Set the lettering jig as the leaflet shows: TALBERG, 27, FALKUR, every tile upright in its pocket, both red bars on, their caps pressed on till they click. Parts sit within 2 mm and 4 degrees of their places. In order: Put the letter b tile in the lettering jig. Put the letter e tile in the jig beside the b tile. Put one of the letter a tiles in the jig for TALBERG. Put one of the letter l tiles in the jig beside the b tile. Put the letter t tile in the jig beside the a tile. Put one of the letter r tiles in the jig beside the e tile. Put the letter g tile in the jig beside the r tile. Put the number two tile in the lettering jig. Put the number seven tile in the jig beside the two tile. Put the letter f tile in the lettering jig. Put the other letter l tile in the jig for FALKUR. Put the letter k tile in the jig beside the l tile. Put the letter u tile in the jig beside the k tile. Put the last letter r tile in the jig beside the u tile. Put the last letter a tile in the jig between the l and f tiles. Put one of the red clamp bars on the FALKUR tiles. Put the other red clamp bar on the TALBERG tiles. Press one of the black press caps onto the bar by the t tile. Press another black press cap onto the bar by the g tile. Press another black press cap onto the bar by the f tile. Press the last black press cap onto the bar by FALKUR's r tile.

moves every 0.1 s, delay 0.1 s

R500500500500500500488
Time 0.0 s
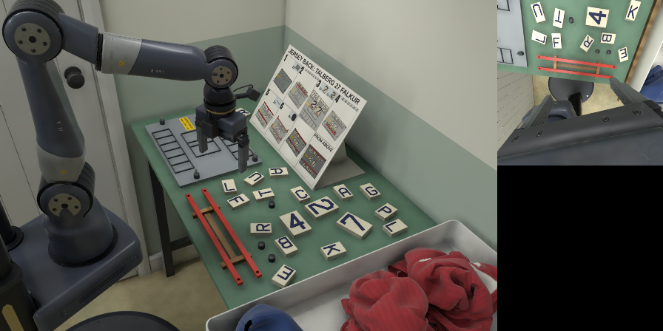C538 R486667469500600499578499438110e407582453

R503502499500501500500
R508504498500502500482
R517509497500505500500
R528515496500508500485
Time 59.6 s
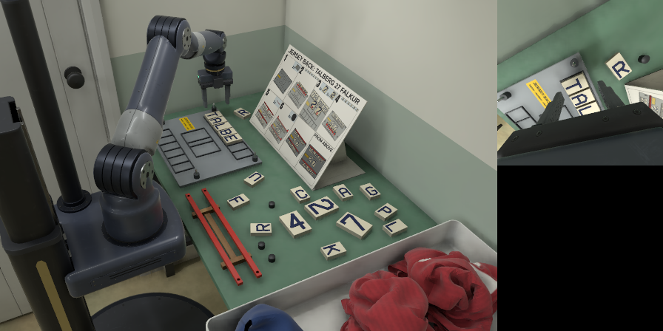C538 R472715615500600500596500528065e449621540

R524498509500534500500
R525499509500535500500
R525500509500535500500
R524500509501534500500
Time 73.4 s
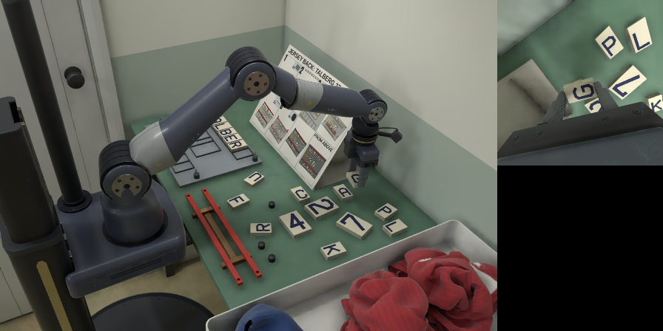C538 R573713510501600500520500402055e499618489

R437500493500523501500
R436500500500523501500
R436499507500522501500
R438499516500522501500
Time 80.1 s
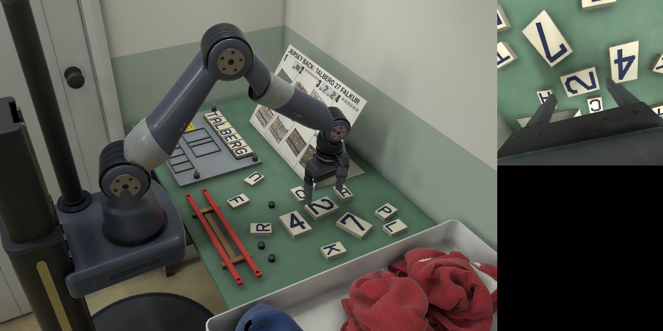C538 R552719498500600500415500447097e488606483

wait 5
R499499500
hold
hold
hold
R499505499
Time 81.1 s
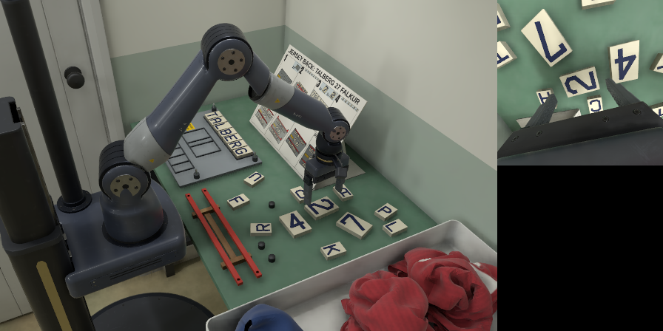C538 R552719498500600500415500447097e489606483

R499510499
R499514500
R499516500
R499516499
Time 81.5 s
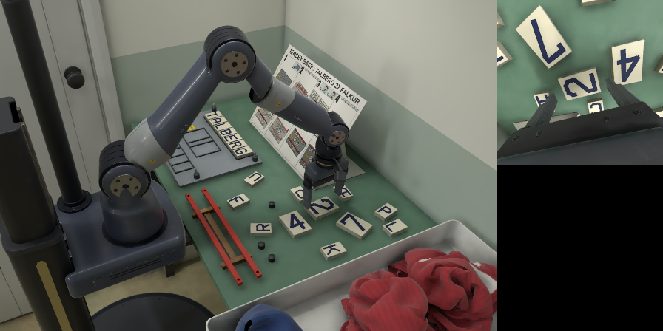C538 R551723498500600500415500447097e490608483

R499512499500500500492
R500507500
R500504500501500500480
hold
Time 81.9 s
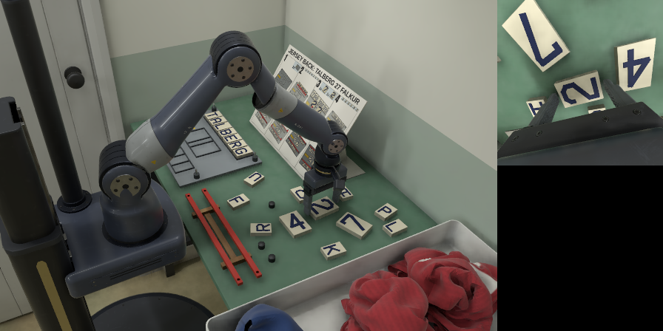C538 R551729498500600500415500447089e493610484

hold
hold
R499499499
R499493499500500499490
R499485500
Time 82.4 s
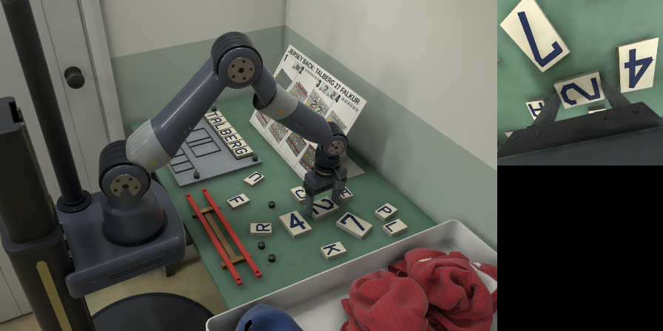C538 R551729498500600501415500447080e493611484

R495474504500500500500
R490466508
R481468516
R473478524500501500500
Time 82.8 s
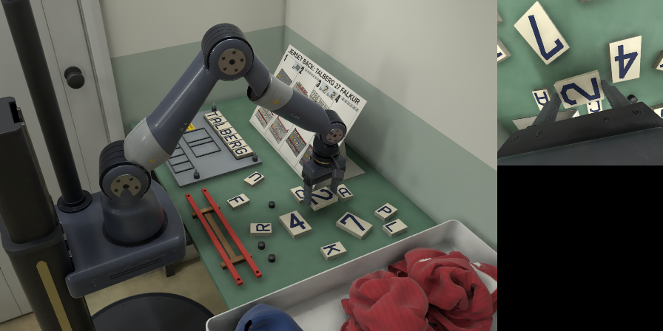C538 R549719500501600501415501447079e487605483

R465488532
R458495537500501501500
R455498539500501501500
R455499540500501500500
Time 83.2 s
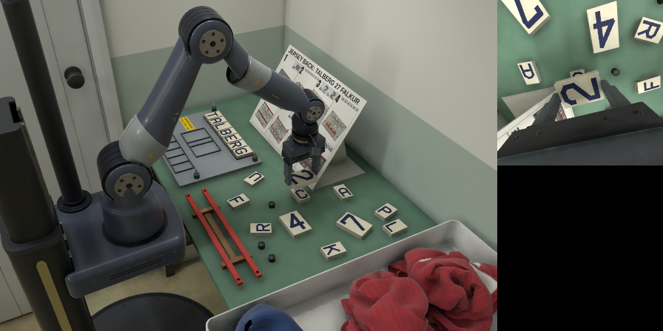C538 R535713513500600500414500449079e476598488

R455500540500501500500
R454500541501501501500
R455499540501502501500
R454499541
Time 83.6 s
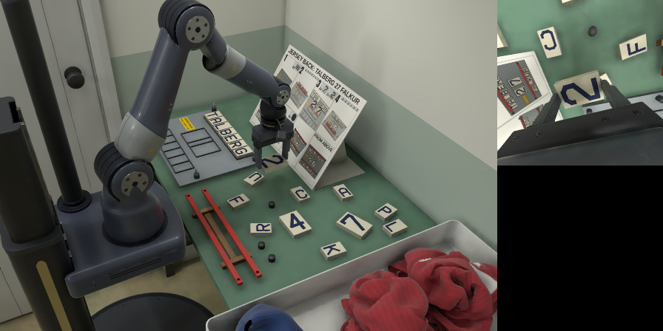C538 R515713531501600500414500450079e466594496

R455499540
R455500541500501501500
R456499541
R455499541501501500500
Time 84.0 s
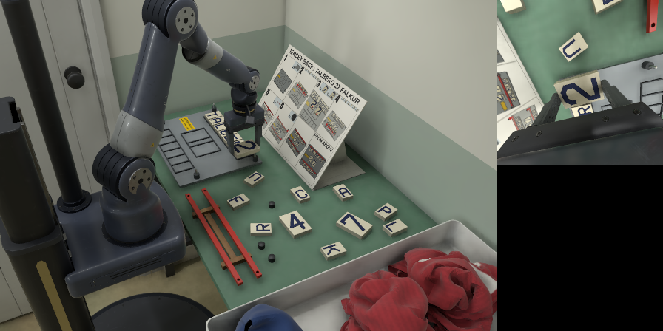C538 R495713549500600500413500452079e457594503

R455500540501501500500
R455500541
R456499540500501501500
R458499538500502501500
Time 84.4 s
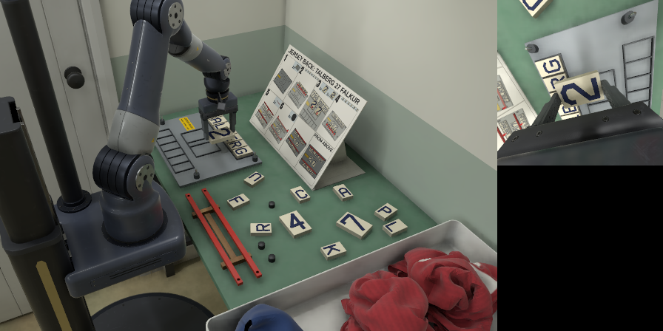C538 R475713567501600500412501453079e448595512

R463501533
R471504526
R481509518
R489513510
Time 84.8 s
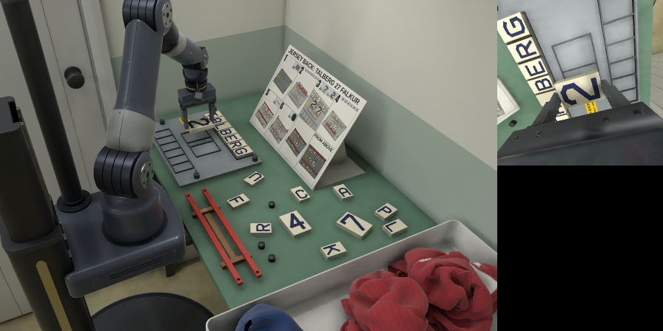C538 R458714582500600500411500454079e442599520

R495511504
R499507501501501500500
R501504499
hold
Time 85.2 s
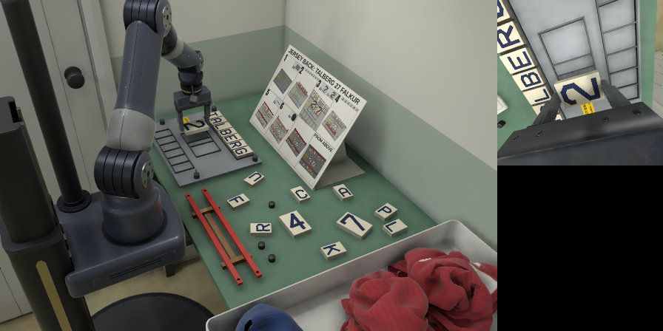C538 R455719585500600500411500455079e441602524

hold
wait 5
R501500499
R500501499
R500502499
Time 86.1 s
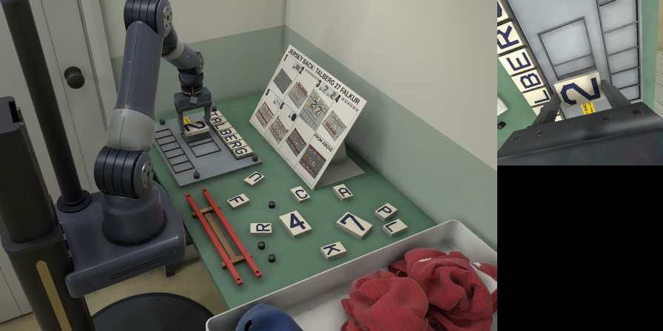C538 R455720585500600500411500455079e441603524

R500503499
hold
R500501500
hold
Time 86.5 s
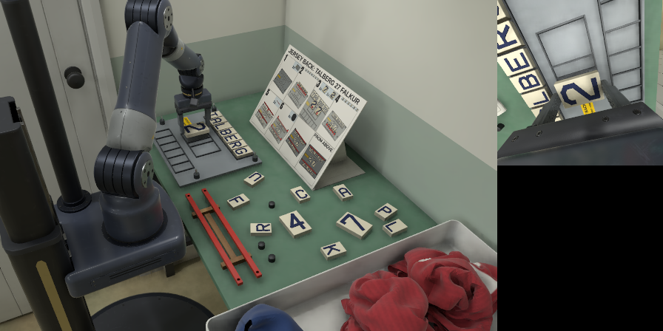C538 R455721585500600500411500455079e441603525

R500499499
hold
hold
R500503499
R500506500
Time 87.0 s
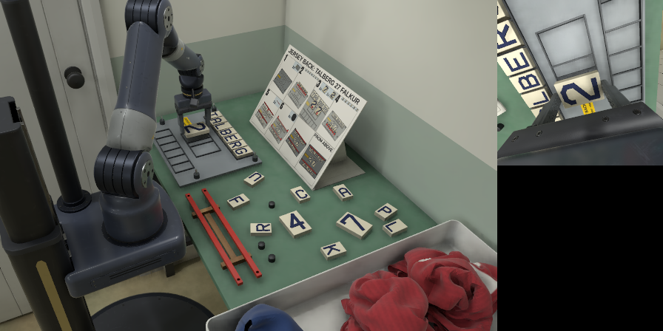C538 R455721585500600500411500455079e441603525

R500507500
R500506499
R500505499
R500504499
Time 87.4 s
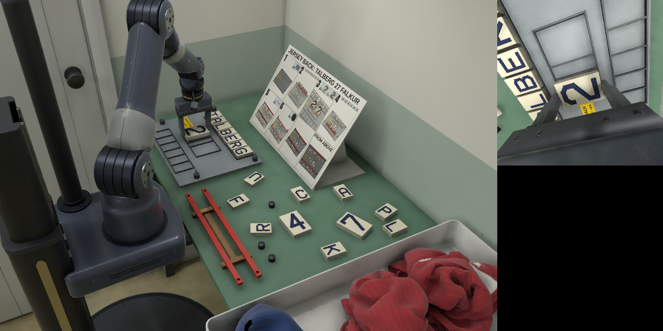C538 R455724585500600500411500455079e442605527

R500503499
R500502499
hold
hold
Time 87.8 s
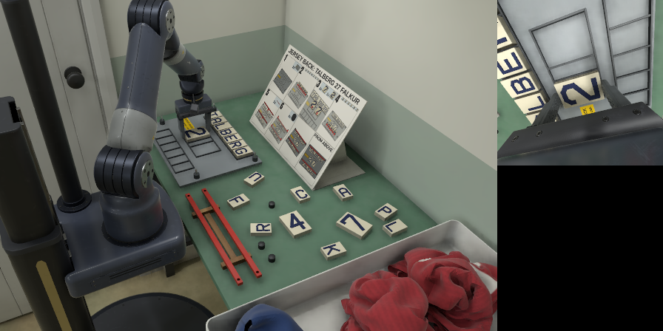C538 R455726585500600500411500455079e442606528

R500500499500500500514
R500500499500500500509
R500499499
hold
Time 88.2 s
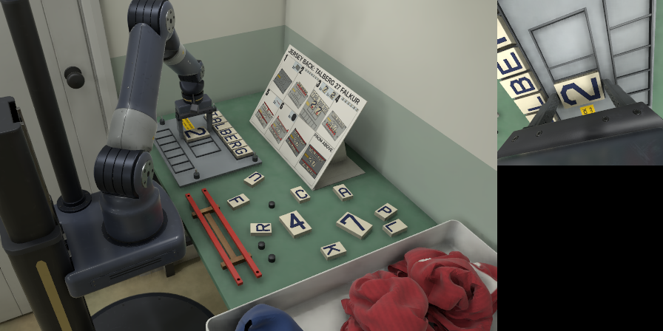C538 R455726585500600500411500455088e442606528

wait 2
R500498499
R500493499
R500486498500499500508
R504478495500498500500
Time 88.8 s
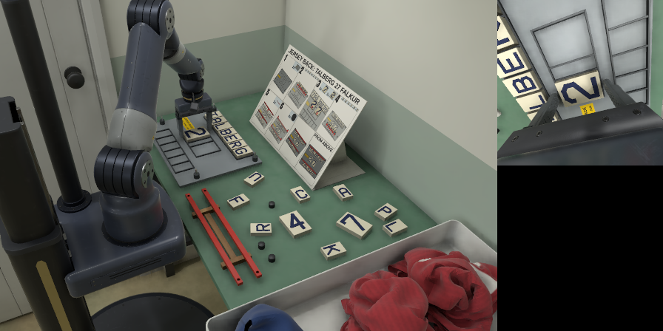C538 R455724585500600500411500455089e442605527

R509474491500496500500
R518480483500491500500
R526490475500487500500
R535496467500483500500
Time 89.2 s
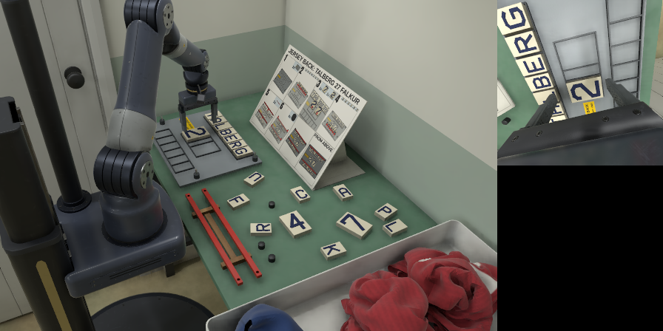C538 R461715579500600500416500446096e443600521

R541499462500480500500
R544500459500479500500
R544500459500478499500
R545499458500478499500
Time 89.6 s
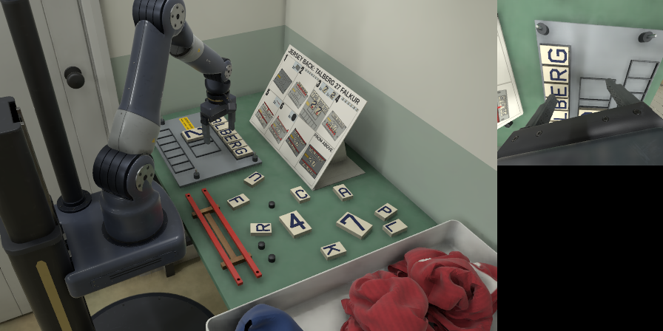C538 R479715563500600500436500423096e450596512

R545499458500478500500
R546500458500478500500
R544500459500478499500
R544499459500478499500
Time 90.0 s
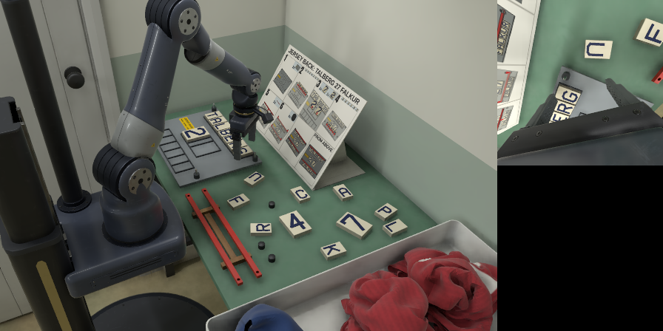C538 R500715545499600501465501406096e459595503

R545499458500478499500
R545500458499478499500
R545500459499478499500
R545500460500478499500
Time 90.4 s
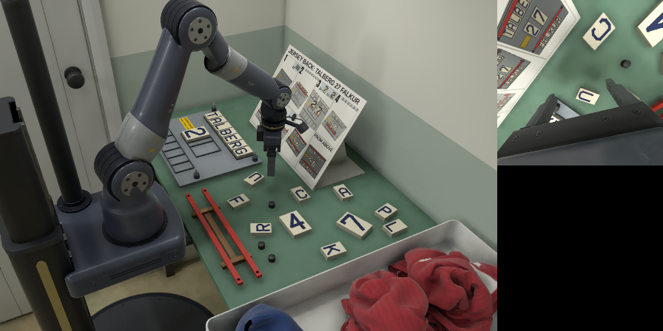C538 R519715527500600500498500400096e468596496

R545499459500478499500
R545499458500477499500
R545499459500478499500
R545500460499478499500
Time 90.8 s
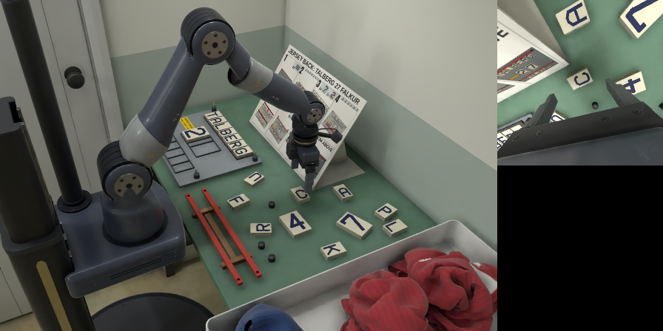C538 R540715509500600501532501405096e479599488

R544500460499478499500
R544500460500478500500
R542500461500479500500
R536500466500482499500
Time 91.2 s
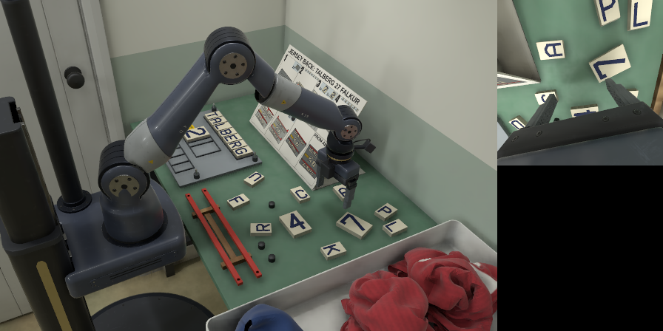C538 R560715492499600501561501421096e490607480

R529501473500485499500
R519505482499490499500
R511509489499495499500
R505508495500498499500
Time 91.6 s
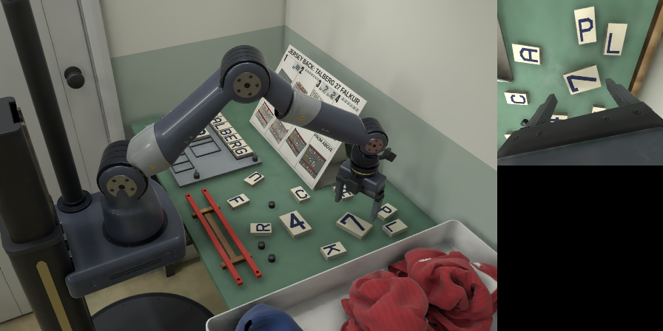C538 R571717481500600500575500434096e498614475

R501506498
R499503500
hold
hold
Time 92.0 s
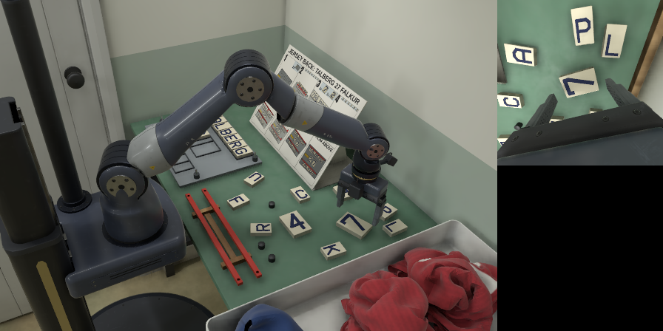C538 R572719481500600501576500435096e500616474

hold
hold
hold
R498499500
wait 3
R499504500
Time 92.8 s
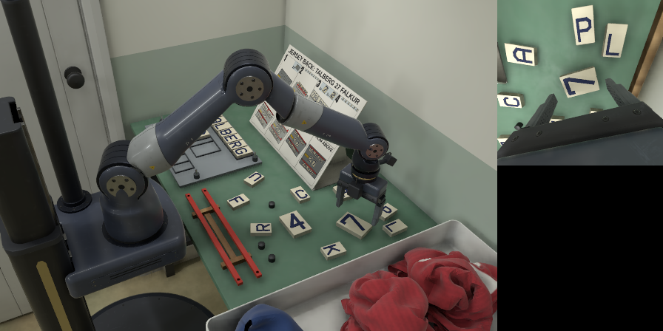C538 R572719481500600500576500435096e500616474

R499510500
R498515500
R498516500
R499514500
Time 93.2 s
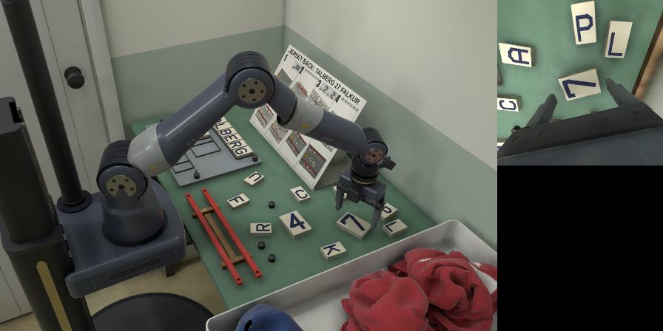C538 R571724481500600500576500435096e501618475

R499512500500500500492
R499508500
R499504500500500500476
hold
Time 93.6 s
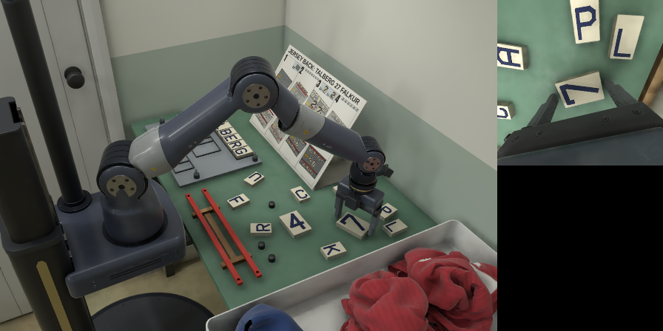C538 R571729481500600500576500435089e503620475

hold
hold
R499499500
R499494500500500500490
R498486500500501500500
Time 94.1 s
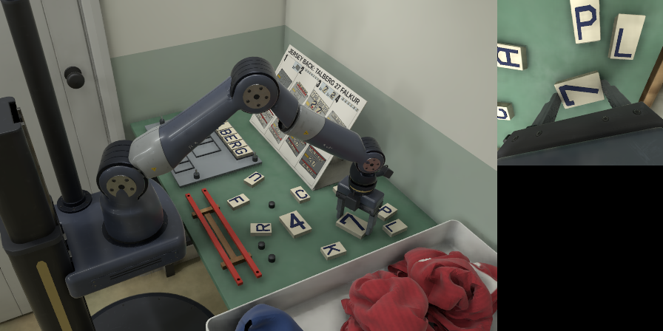C538 R571729481500600500576500435080e503621475

R495473503500503500500
R489464508500506500500
R479468516500510500500
R469477524500515500500
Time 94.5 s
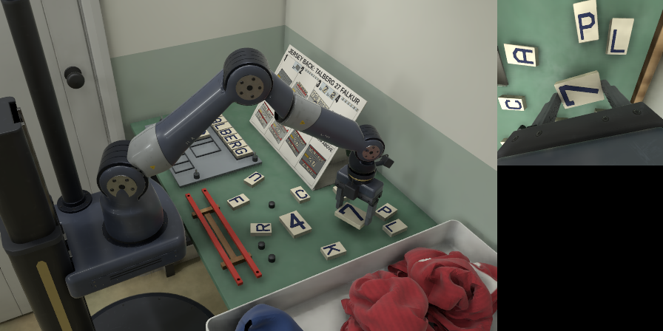C538 R569719483500600500573500431079e498614475

R460488531500520500500
R454495537500524501500
R452499538500526501500
R450500539500527501500
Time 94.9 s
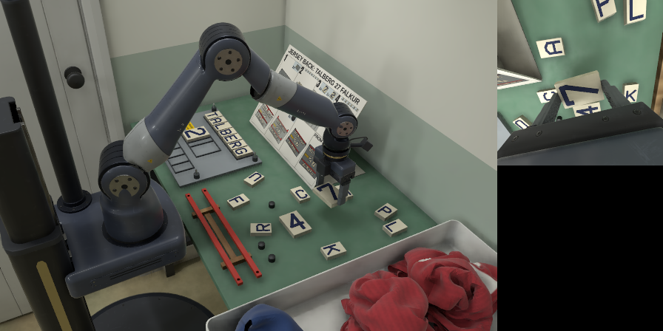C538 R553713496501600500550500413079e486603481

R449499540501526500500
R449499540501526500500
R450499539500526501500
R451499539500526501500
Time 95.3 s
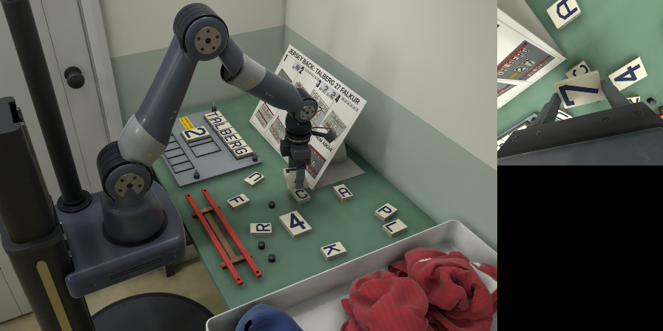C538 R530713513501600500512500401079e474596488

R451499539501527501500
R451499539501527501500
R451500539500526501500
R451500539500526500500
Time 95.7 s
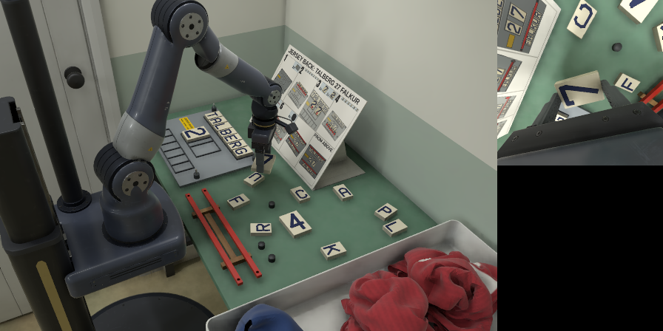C538 R509713531501600500471500404079e463593495

R451499540501526500500
R451499539501526501500
R451499539501526501500
R453500539500526501500
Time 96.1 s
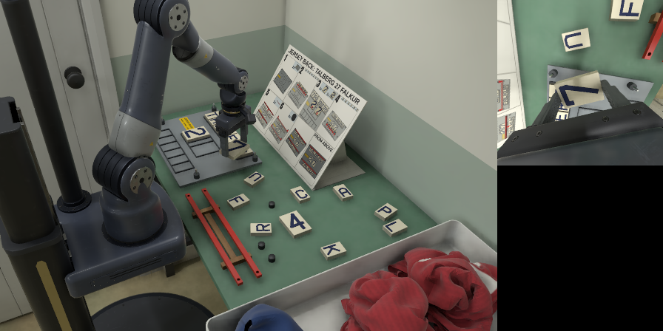C538 R487713548501600500437500423079e453592502

R459503535500523501500
R466508527501518501500
R476513519501513500500
R486517512500508500500
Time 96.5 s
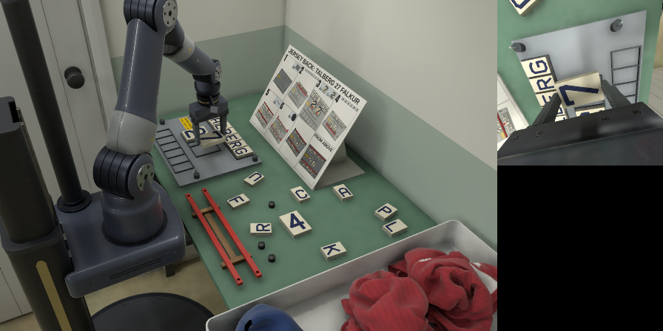C538 R468715563500600500414500448079e446594510

R495514505
R499509501
R500503499501500500500
hold
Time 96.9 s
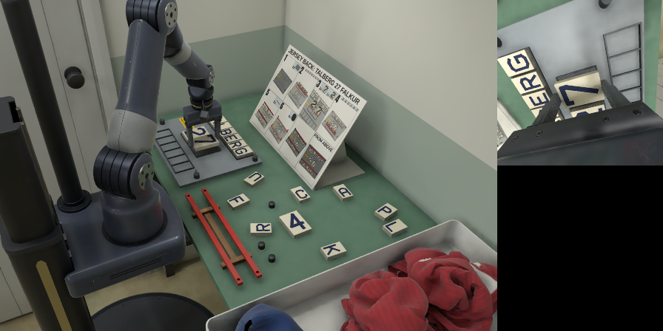C538 R464721566500600500411500454079e446597515

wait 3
R501499499
hold
R501500498
hold
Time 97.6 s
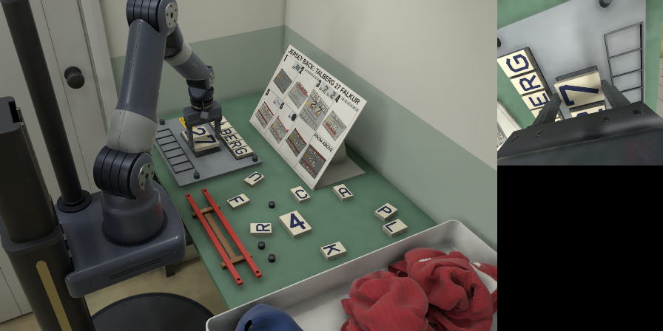C538 R465721566500600500411500454079e446597516

hold
hold
R500502499
R500505499
R500507499
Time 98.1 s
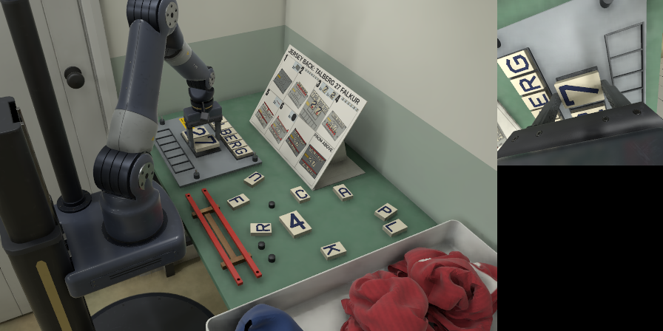C538 R465722566500600500411500454079e446597516

R500506499
R500505499
R500504499
R500503499
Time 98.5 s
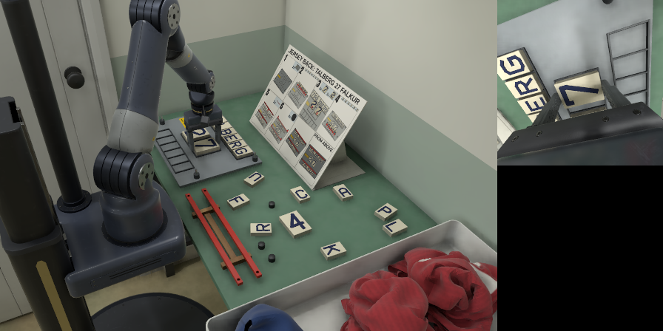C538 R465725566500600500411500454079e447599518

hold
R500500499
hold
hold
R500500499500500501514
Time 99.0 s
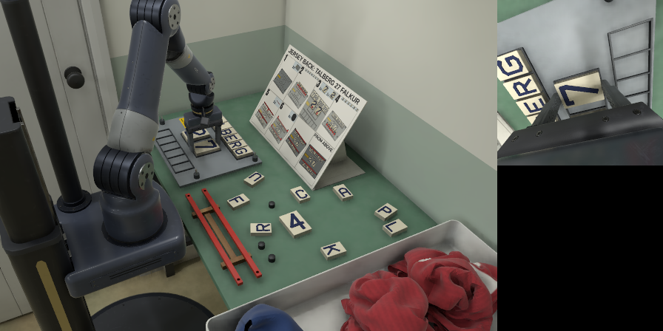C538 R465726566501600500411501454079e447599518

R500500499500500501509
hold
hold
hold
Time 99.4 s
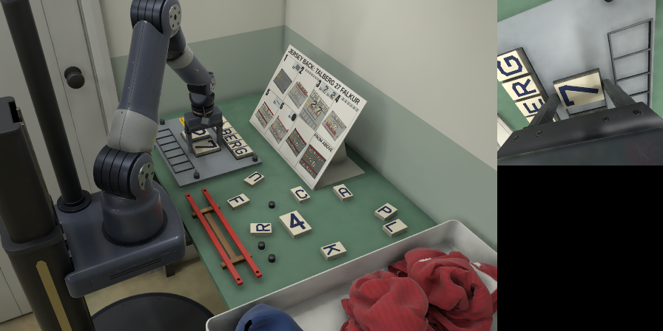C538 R465726566500600500411500454088e447599519

hold
R500495499
R500489499
R502482496500500500488
R504475490
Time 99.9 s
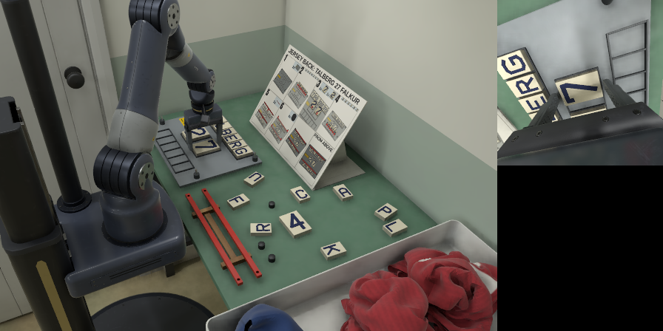C538 R465723566500600500411500454088e446598517

R508476480500499500486
R513485469500498500500
R519494458500497500500
R523498448500496499500
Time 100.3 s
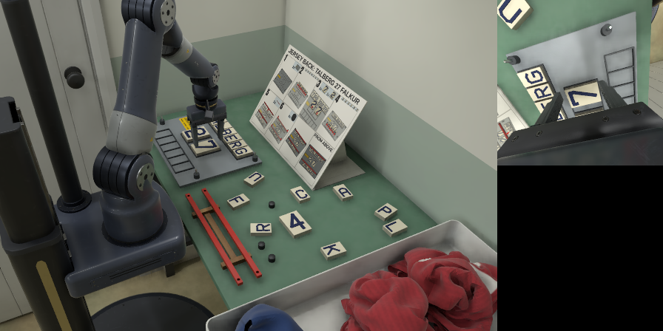C538 R470715555500600500412500453072e446592507

R525500442500496499500
R526500441500497500500
R527500441500497500500
R526500441500496500500
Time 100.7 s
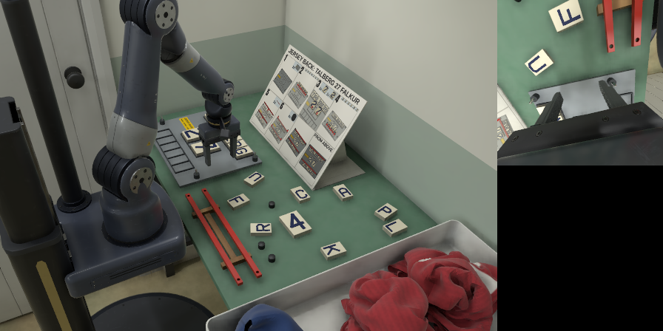C538 R481715531500600501415500448072e449588494

R524500444499496499500
R521500453499497499500
R517502464
R511507477499499500500
